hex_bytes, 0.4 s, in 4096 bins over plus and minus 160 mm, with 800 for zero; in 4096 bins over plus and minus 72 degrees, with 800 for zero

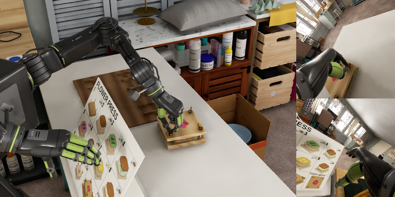R -193 604 667, 42 91 3, 90 -42 7, 96, tips 15 -12 123, 21 106 124, 4 107 125, -13 107 122, -28 105 102. L 48 798 1043, 0 100 0, -91 0 41, 0, tips 16 -44 120, 17 -55 122, 7 -44 72, -10 -40 64, -21 -39 58. Base. Camera 870, -2 54 84, 100 4 0

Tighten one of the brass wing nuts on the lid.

7FC7FE8008008008000008008008008008008008008008008008008008008008008247F77618017F6669E457E196987C7CC6F88678007FF82080180181E7FA7FF82A800800800
